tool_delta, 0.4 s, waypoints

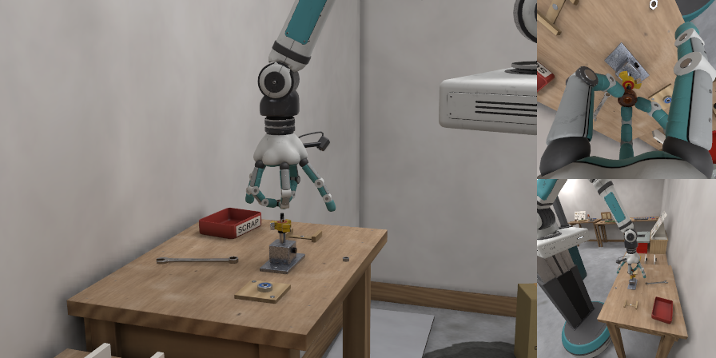R 17 376 1409, 0 100 0, -47 0 -88, 23, tips 0 -19 132, 95 -31 143, 12 17 132, -11 15 132, -89 -29 145. Base. Camera 498, -1 22 98, 100 2 0

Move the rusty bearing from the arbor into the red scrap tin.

R458469460499500509486t500506496i496501502m496494496r503495497l500500500 B500500500
